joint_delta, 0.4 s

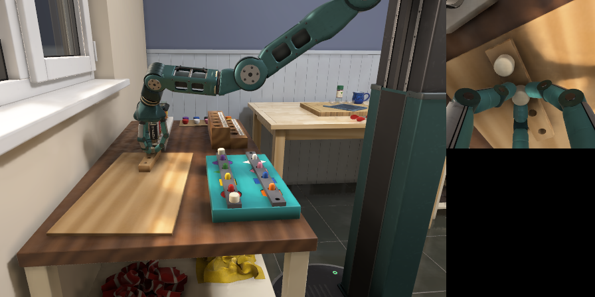R joints 9 46 48 -32 -70 -125, 646 -142 849, 0 0 -100, -51 86 0, 15, tips 0 -15 152, 13 8 152, -15 9 152. Torso joints 668. Base. Camera 517 827 1154, -10 -95 -31, -99 11 1

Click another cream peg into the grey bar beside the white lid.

R500500517503486491527t500537471i457476454m543475455 B500500500
